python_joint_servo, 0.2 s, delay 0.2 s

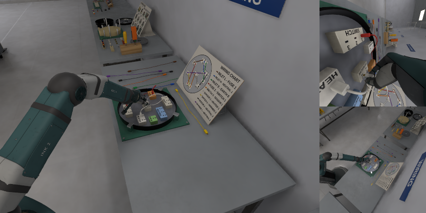R joints 2 58 76 -9 -56, 820 -41 78, 44 -51 -74, 77 64 2, 2, tips 16 35 124, 16 58 125, 6 45 62. Torso joints 625. Base. Camera 43 -398 766, 72 26 -65, 34 -94 0
arm.servo_j([0.029, 1.006, 1.330, -0.150, -0.969])
arm.gripper.move(0.002)
arm.move_thumb(0.016, 0.035, 0.124)
arm.move_index(0.016, 0.058, 0.125)
arm.move_middle(0.006, 0.045, 0.062)
torso.move(0.625)
base.move(0.000, 0.000, 0.000)

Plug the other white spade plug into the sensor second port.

arm.servo_j([0.027, 1.013, 1.345, -0.192, -0.995])
arm.gripper.move(0.000)
arm.move_thumb(0.016, 0.044, 0.121)
arm.move_index(0.017, 0.050, 0.122)
